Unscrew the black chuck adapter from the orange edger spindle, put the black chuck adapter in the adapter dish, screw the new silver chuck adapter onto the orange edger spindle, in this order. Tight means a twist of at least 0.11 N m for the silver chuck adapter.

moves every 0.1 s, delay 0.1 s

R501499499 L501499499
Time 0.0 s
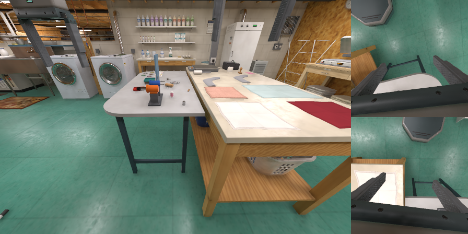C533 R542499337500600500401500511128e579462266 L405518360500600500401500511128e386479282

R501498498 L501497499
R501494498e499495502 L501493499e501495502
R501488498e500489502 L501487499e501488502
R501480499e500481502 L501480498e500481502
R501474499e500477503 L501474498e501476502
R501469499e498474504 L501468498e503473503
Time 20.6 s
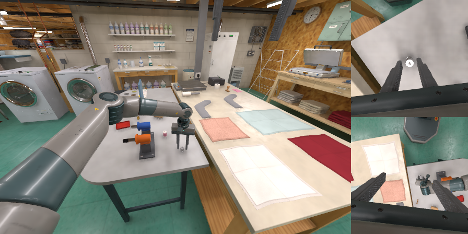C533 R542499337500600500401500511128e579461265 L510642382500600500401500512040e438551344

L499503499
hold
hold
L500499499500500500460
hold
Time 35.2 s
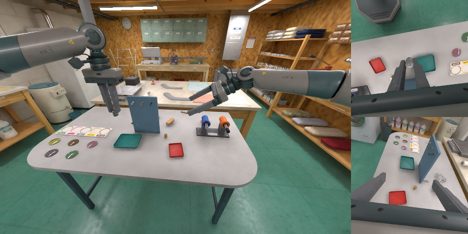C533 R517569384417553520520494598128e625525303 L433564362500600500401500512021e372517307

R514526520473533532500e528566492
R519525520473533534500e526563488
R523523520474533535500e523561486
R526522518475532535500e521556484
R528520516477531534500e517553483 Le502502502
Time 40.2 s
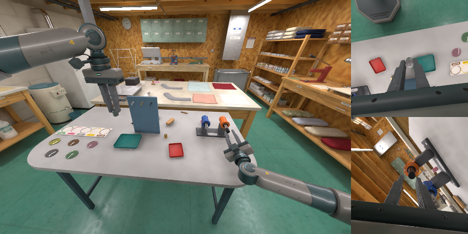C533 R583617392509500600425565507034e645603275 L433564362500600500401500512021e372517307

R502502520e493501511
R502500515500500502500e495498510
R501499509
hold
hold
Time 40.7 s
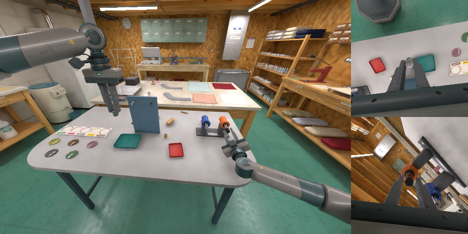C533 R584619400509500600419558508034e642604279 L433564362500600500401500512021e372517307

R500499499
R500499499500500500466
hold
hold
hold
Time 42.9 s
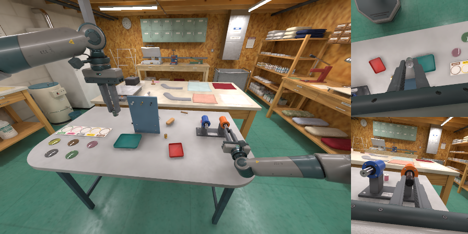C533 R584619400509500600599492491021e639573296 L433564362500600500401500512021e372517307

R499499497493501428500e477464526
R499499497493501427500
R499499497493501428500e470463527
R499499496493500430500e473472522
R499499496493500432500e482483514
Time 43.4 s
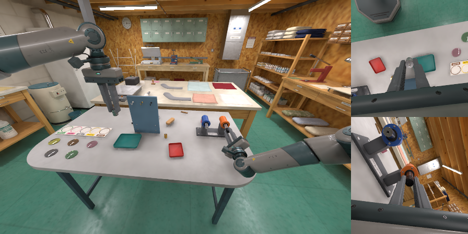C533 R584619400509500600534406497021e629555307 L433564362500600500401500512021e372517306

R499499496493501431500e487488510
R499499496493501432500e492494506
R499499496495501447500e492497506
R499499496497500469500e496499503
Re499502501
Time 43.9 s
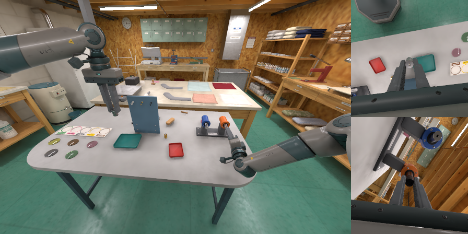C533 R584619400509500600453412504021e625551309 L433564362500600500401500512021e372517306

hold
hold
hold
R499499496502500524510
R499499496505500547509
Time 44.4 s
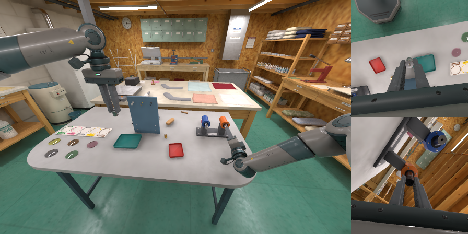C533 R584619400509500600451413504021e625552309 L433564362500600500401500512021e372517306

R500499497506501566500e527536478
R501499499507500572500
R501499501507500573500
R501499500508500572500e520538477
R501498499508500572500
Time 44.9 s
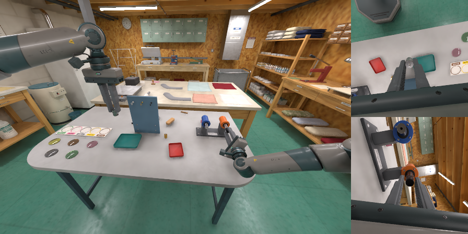C533 R584619400510501600540408497030e635564301 L433564362500600500401500512021e372517307

R501498499508500572500e512536480
R500499499508500572500
R500499499508500572500e508533482
R501499499508500572500
R500498499508499572500
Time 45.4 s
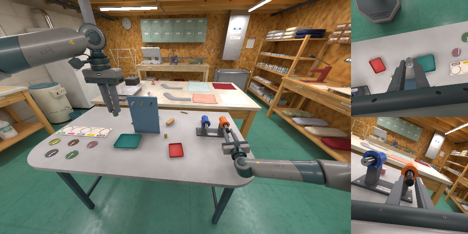C533 R584619400510501600599488490030e641579292 L433564362500600500401500512021e372517307

R500498499508500572500e503532483
R501499499508500573500
R500499499508500573500e500529485
R500499499507500572500
R500498499507500572500
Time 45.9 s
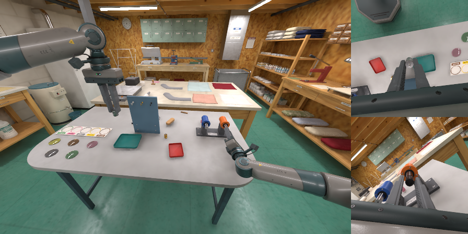C533 R584619400509500600560580494030e643592285 L433564362500600500401500512021e372517307

R500499499507500572500e496531485
R500499499508500572500
R500499499508500572500e493531486
R500499499508500573500
R501499499507500569500
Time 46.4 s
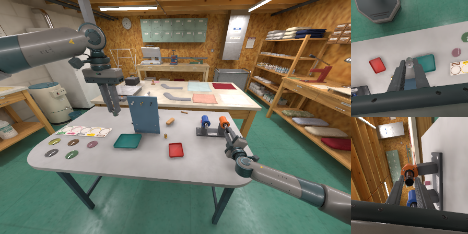C533 R584619400509500600461592503030e642605278 L433564362500600500401500512021e372517307

R501499499505500550500e492522490
hold
hold
R499499499500500502470
hold
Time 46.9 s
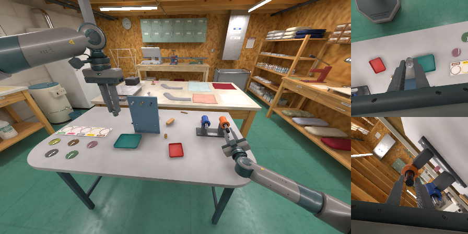C533 R584619400509500600419559507030e639613274 L433564362500600500401500512021e372517307

R500499499
hold
R500499499500500496500
R500499499498500477500
R500499499496500454500
R500499499494500437500e507471516
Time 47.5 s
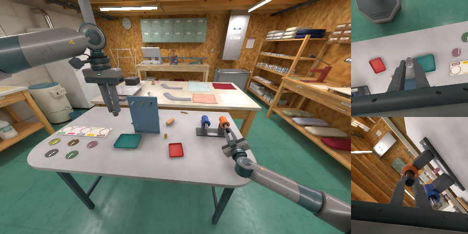C533 R584619400509500600427569506021e640612275 L433564362500600500401500512021e372517307

R500499499493500430500
R500499499493500428500e506466519
R500499499493500428500
R500499499493500428500
R500499499493500428500e501470518
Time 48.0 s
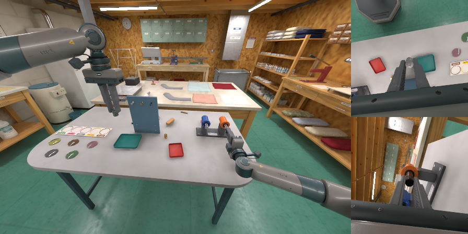C533 R584619400509500600518598498021e643600281 L433564362500600500401500511021e372517307

R500499499493500428500
R500499499493500428500e498468519
R500499499493500427500
R500499498493500427500e495467520
R500499498493500427500
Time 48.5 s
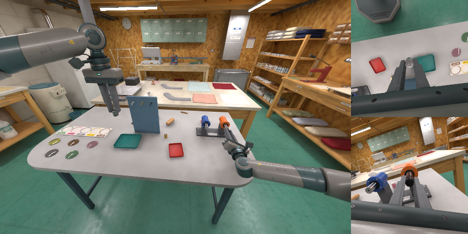C533 R584619400509500600594534492021e643587287 L433564362500600500401500512021e372517307

R499499498493500428500
R499499498493500428500e490467521
R499499497493500428500
R499499497493500427500
R499499497493500427500e483464523
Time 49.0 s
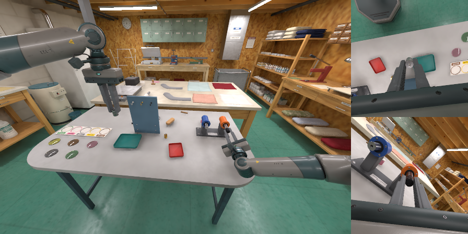C533 R584619400509500600576435493021e640573295 L433564362500600500401500512021e372517307

R499499497493500428500
R499499496493500428500
R499499496493500428500e470464527
R499499496493500431500e466464528
R500499496495500450500e473473521
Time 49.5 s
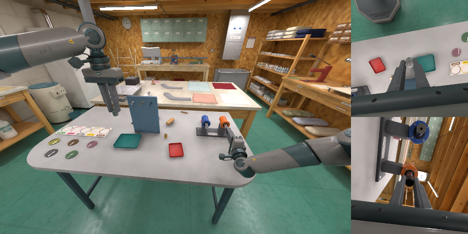C533 R584619399509500600483402501021e632558304 L433564362500600500401500512021e372517306

Re485487511
hold
hold
hold
hold
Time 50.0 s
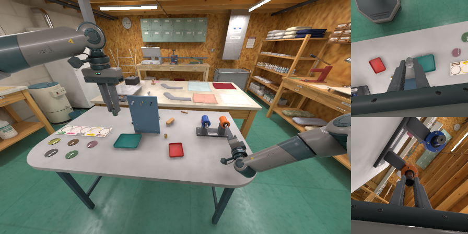C533 R584619399509500600451413504021e625551309 L433564362500600500401500512021e372517306

R499499497502501524510
R499499497505501547509
R500499497506500565500e528537477 Le502500503
R501499499507500571500
R501499500508499572500
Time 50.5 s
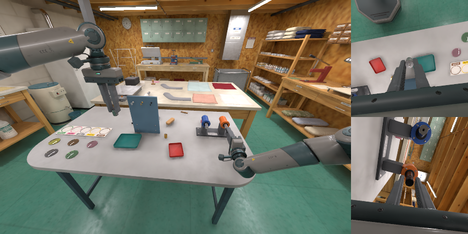C533 R584619399510501600498400501030e631558305 L433564362500600500401500512021e372517307

R501499500508500573500e520537477
R501498499508500572500
R501498499508500572500
R500499499508500572500e511535480
R500499499508500572500
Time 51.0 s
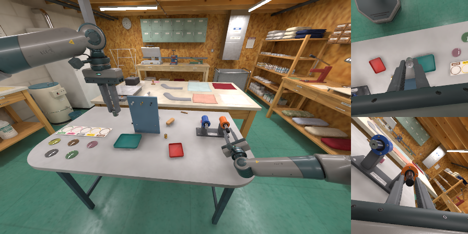C533 R584619399510501600585449492030e640573296 L433564362500600500401500512021e372517307

R500498499508500572500e506531483
R500498499508499572500
R500498499508500573500e504530483
R501499499508500573500
R500499499508500572500e500530485
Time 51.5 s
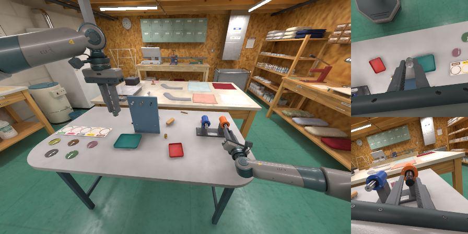C533 R584619400509501600581558492030e643589286 L433564362500600500401500512021e372517307

R500499499508500572500
R500499499508500572500
R500499499507500572500e496531485
R501499499507500572500
R500498500507500572500e493530486
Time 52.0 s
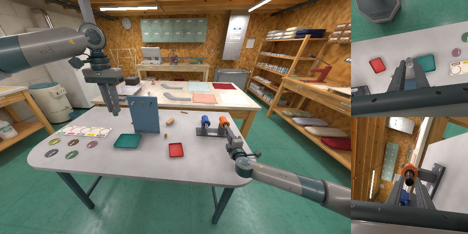C533 R584619400509500600502600499030e642600281 L433564362500600500401500512021e372517307

R500499499508500573500
R500499499507500569500e490531486
R501499499505500549500
R501498499503500527500
hold
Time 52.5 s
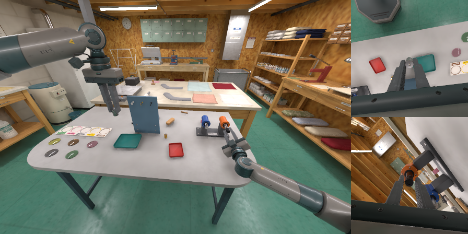C533 R584619400509500600421560507030e639612274 L433564362500600500401500512021e372517307

R500499499501500503470
hold
R500499499
hold
R500499499500500496500
R500499499498500476500
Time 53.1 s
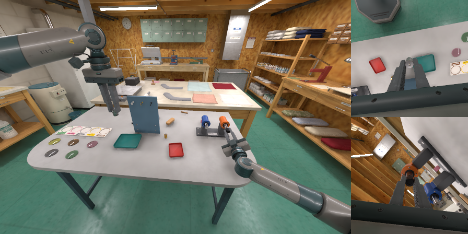C533 R584619400509500600419558507021e639613274 L433564362500600500401500512021e372517307

R500499499496500454500e506478512
R500499499494500437500
R500499499493500430500e507467518
R500499499493500428500
R500499499493500428500e504468518
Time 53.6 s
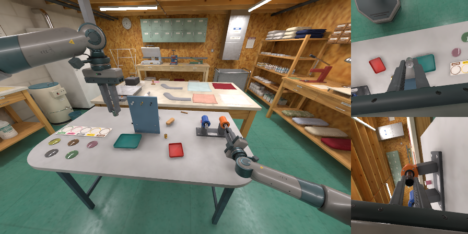C533 R584619400509500600477597502021e642605278 L433564362500600500401500512021e372517307

R500499499493500428500
R500499499493500428500e501468519
R500499499493500427500
R500499499493500427500
R500499499493500428500e497468519
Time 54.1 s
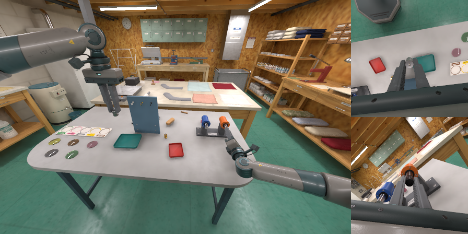C533 R584619400509500600579561493021e643590286 L433564362500600500401500511021e372517307

R500499498493500428500
R500499498493500428500
R500499498493500427500e492468520
R500499498493500427500
R499499497493500428500e487465523
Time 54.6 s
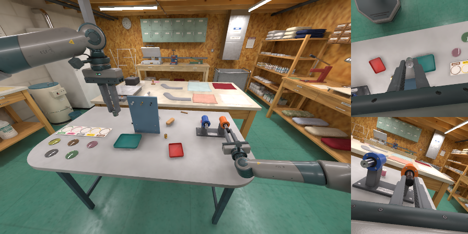C533 R584619400509500600596472491021e642580292 L433564362500600500401500512021e372517307

R499499497493500428500
R499499497493500428500
R499499497493500427500e478466525
R499499496493500427500
R499499496493500427500e470462528 Le502500502
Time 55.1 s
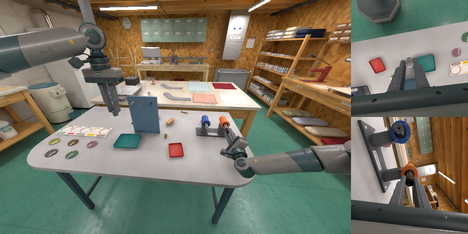C533 R584619399509500600513401499021e634562302 L433564362500600500401500512021e371517307

R499499496493500432500
R499499497495500451500
R499499497498500473500
hold
hold
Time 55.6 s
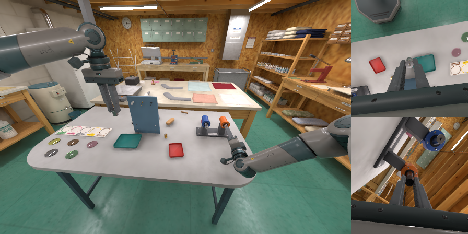C533 R584619399509500600452413504021e626552309 L433564362500600500401500512021e372517306

hold
hold
R499499497502500524510
R499499497505500547509
R500499497506501566500e528536477
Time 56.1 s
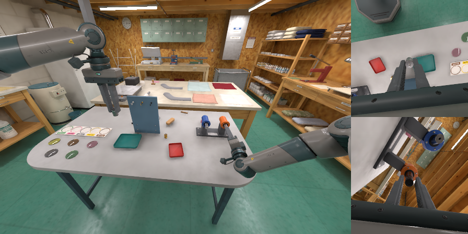C533 R584619399509500600469405503031e629555307 L433564362500600500401500512021e372517307

R501499499507500571500
R501499500508500573500e522538477
R501499500508500572500
R500498499508500572500
R501499499508500572500e514534479
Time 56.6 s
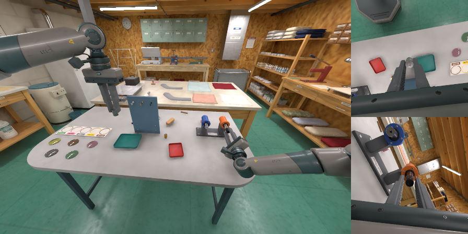C533 R584619399510501599566425494030e639571297 L433564362500600500401500512021e372517307

R500499499508499572500
R500498499508499572500
R501499499508500572500e507531482
R500498499508500572500
R500499499508500572500
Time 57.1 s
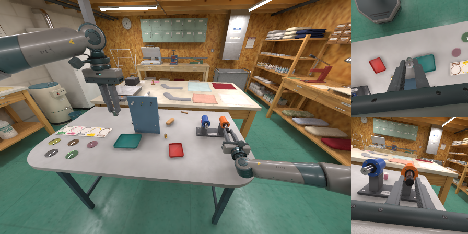C533 R584619399509501600599509491030e642582290 L433564362500600500401500512021e372517307

R501499499507500573500e502531483
R500499499507500573500
R500498499508500572500e499529485
R500499499508500572500
R500499499508500572500
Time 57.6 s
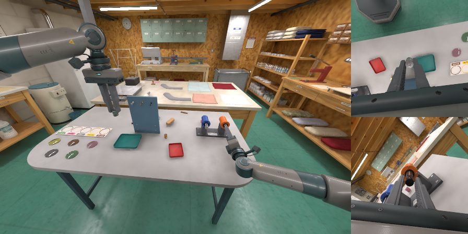C533 R584619400509501600542591496030e643594283 L433564362500600500401500512021e372517307

R500499499507500573500e494531485
R500499499507500572500
R500498499508500572500e491531486
R501499499507500568500
R501499499505500549500
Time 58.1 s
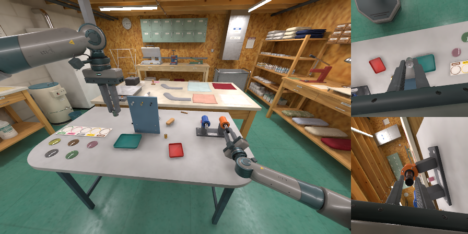C533 R584619400509500600443582505030e641607277 L433564362500600500401500512021e372517307

R501499499503500527500
hold
R500499499501500503470
hold
hold
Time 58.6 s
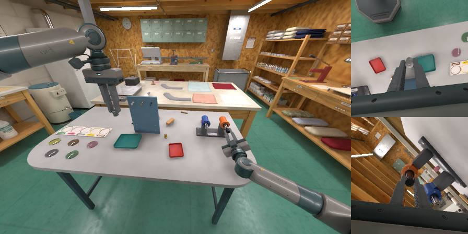C533 R584619400509500600419558507021e639613274 L433564362500600500401500512021e372517307

hold
R500498499500500496500
R500498499498500477500e503488508
R499499499496500454500
R499499499494500437500e508470517
R499499499493500430500
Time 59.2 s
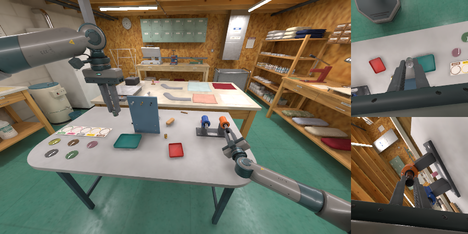C533 R584619400509500600448586505021e641608276 L433564362500600500401500512021e372517307

R500499499493500428500e506466519
R499499499493500427500
R499499499493500427500
R499499499493500427500e501470518
R499499499493500427500
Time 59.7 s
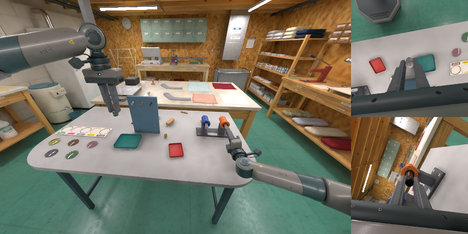C533 R584619400509500600538592497021e643597282 L433564362500600500401500512021e372517307

R499499499493500427500e498467520
R499499499493500428500
R499499499493500428500
R499499498493500427500e493469520
R499499498493500427500
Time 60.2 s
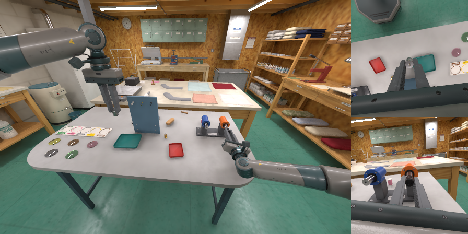C533 R584619400509500600599514491021e643585288 L433564362500600500401500512021e372517307

R500499498493500427500e489467522
R499499498493500427500
R499499497493500427500e485466523
R499499497493500428500
R499499497493500428500e479463525
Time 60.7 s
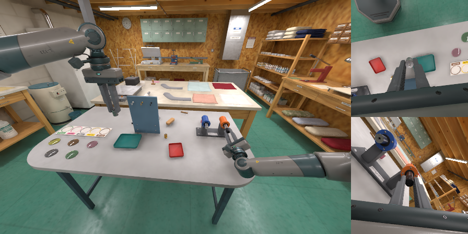C533 R584619399509500600552415495021e638568298 L433564362500600500401500512021e372517307

R499499497493500428500
R500499497493500427500
R500499497494500431500e468464527
R500499497495500450500
hold
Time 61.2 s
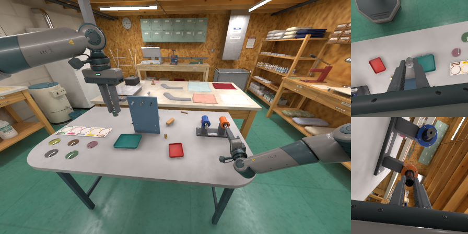C533 R584619399509500600459409504021e627553308 L433564362500600500401500511021e372517306

R500499497499500490500
hold
hold
hold
R500499497503500524510
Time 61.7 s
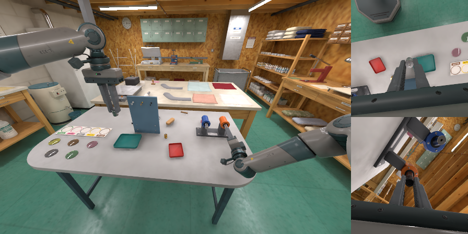C533 R584619399509500600450413505021e626552309 L433564362500600500401500512021e372517306

R500499497505500547509
R501500497506500566500
R501499499507500571500e526538476
R501499500507500572500
R500499500508500572500
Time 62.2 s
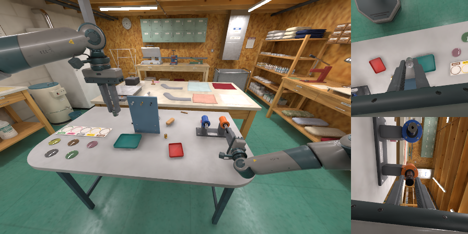C533 R584619399510501600520402499030e634562303 L433564362500600500401500512021e371517307

R500498499508500572500e516537478
R501499499508500572500
R500498499508499572500e511532480
R501499499508499572500
R501498499508500573500e507530482
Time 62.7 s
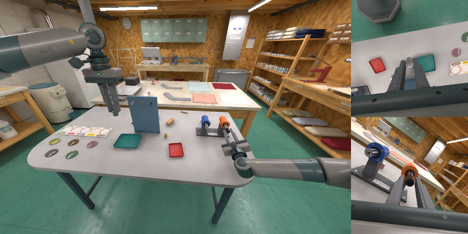C533 R584619399509501600594468491030e641577294 L433564362500600500401500512021e372517307

R500499499508500573500
R500499499507500572500
R500499499507500572500e501531484
R500498499508500572500
R500498499508500572500e498530485
